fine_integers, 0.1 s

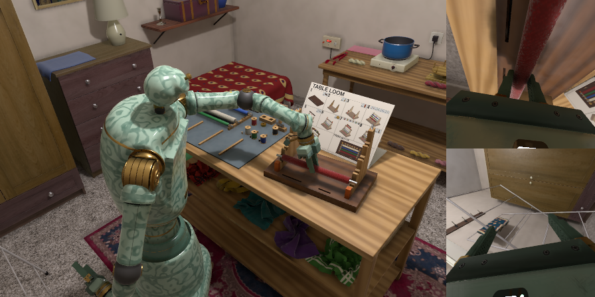R -229 -271 668, -80 45 40, -14 51 -85, 110. L 690 120 875, 29 -18 -94, 52 85 0, 29. Base. Camera 496 -1043 1767, -13 82 -56, 99 11 -7
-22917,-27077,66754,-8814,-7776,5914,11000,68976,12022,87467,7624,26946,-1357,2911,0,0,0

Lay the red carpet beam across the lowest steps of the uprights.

-22925,-27072,66754,-8816,-7776,5914,11000,69003,12017,86348,7641,26929,-1339,29,4,-5,-4
